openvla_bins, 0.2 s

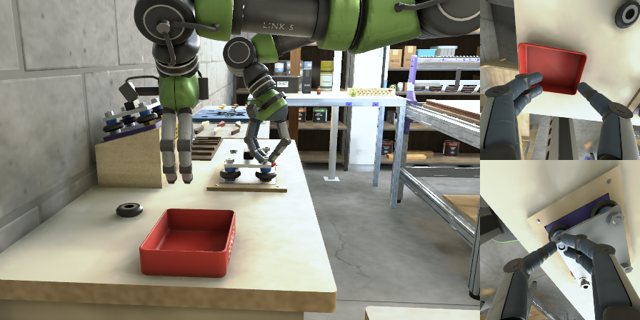R 63 -8 960, -1 97 24, -90 -11 43, 6, tips 0 -12 144, 12 11 145, -12 12 145. L -87 9 628, 0 97 24, 1 -24 97, 54, tips 0 36 145, 12 -35 146, -12 -35 146. Base. Camera 291, 0 -97 -24

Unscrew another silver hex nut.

128 128 129 129 48 109 0 128 128 128 128 128 128 128 128 128 128 128 128 128 128 128 109 128 128 128 128 128 128 128 128 128 128 128 128
